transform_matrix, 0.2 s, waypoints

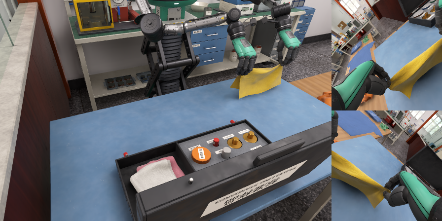R 503 98 130, 0 -1 -100, 100 6 0, 0, tips 14 44 122, 19 57 125, 5 55 124, -13 51 122, -28 53 110. L 500 321 130, 0 0 -100, -100 3 0, 0, tips 15 -45 122, 18 -58 125, 4 -54 124, -13 -51 122, -28 -53 109. Base. Camera 1114 -537 546, -72 33 -61, 41 91 1
right matrix: -0.061 0.998 -0.004 0.503 0.998 0.061 -0.008 0.098 -0.008 -0.004 -1.000 0.130; gripper: 0.000; thumb: 0.014 0.044 0.122; index: 0.019 0.057 0.125; middle: 0.005 0.055 0.124; ring: -0.013 0.051 0.122; little: -0.028 0.053 0.110
left matrix: -0.033 -0.999 0.001 0.500 -0.999 0.033 -0.004 0.321 0.004 -0.001 -1.000 0.130; gripper: 0.000; thumb: 0.015 -0.045 0.122; index: 0.018 -0.058 0.125; middle: 0.004 -0.054 0.124; ring: -0.013 -0.051 0.122; little: -0.028 -0.053 0.109
base: 0.000 0.000 0.000

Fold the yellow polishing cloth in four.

right matrix: -0.061 0.998 -0.015 0.489 0.998 0.061 -0.013 0.082 -0.012 -0.016 -1.000 0.142; thumb: 0.019 0.069 0.108; index: 0.020 0.039 0.118; middle: 0.005 0.048 0.121
left matrix: -0.033 -0.999 -0.008 0.486 -0.999 0.033 -0.001 0.305 0.001 0.008 -1.000 0.143; thumb: 0.020 -0.071 0.108; index: 0.019 -0.039 0.118; middle: 0.005 -0.049 0.121
